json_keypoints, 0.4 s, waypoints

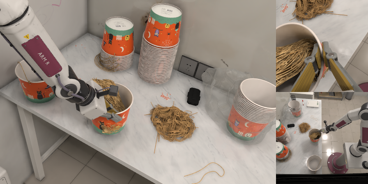R 481 -255 146, 54 -30 -79, -69 -69 -20, 5. Camera -72 -556 842, 68 29 -67, 49 -87 12
{"arm": {"points": [416.4, -218.5, 240.2, 489.6, -246.3, 148.5, 472.6, -263.5, 143.4]}}

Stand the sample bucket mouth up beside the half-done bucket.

{"arm": {"points": [431.8, -152.2, 228.7, 507.1, -168.9, 136.2, 495.6, -184.7, 131.9]}}
